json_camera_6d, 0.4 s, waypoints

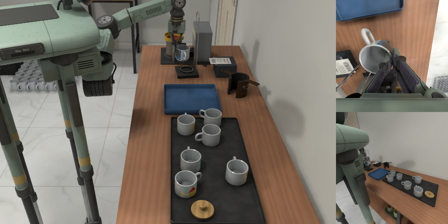R 42 -331 1738, -2 83 56, -99 -9 11, 4. Base. Camera 1674, 1 -83 -56
{"arm": {"position": [0.042, -0.331, 1.738], "rotation": [-0.143, 0.548, -0.824, -0.990, -0.093, 0.110], "gripper": 0.004}, "base": [0.000, 0.000, 0.000]}

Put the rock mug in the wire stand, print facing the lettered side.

{"arm": {"position": [0.072, -0.324, 1.812], "rotation": [-0.234, 0.544, -0.806, -0.972, -0.141, 0.187], "gripper": 0.000}, "base": [0.000, 0.000, 0.000]}
